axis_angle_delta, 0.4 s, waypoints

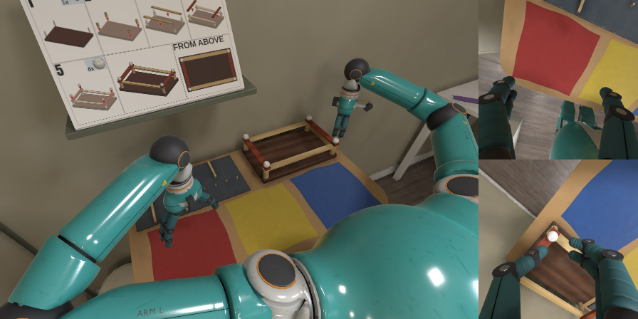R 532 -286 151, -1 -1 -100, -74 67 0, 32, tips 0 -25 145, 12 24 147, -12 24 147. L 332 329 184, 0 -1 -100, 34 -94 1, 126, tips 0 75 145, 12 -74 147, -12 -74 147. Base. Camera -29 322 719, 68 -24 -69, -36 -93 -3

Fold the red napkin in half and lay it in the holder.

right position: -1.0 2.3 -0.2; rotation: -0.01 0.01 1.00 2.3; gripper: 5.5; thumb: 0.0 -1.1 0.0; index: 0.0 1.1 0.0; middle: 0.0 1.2 0.0
left position: 0.1 0.6 -0.6; rotation: 0.00 0.01 1.00 3.7; gripper: 10.5; thumb: 0.0 -1.4 0.0; index: 0.0 1.6 0.0; middle: 0.0 1.6 0.0
base: 0.0 0.0 0.0
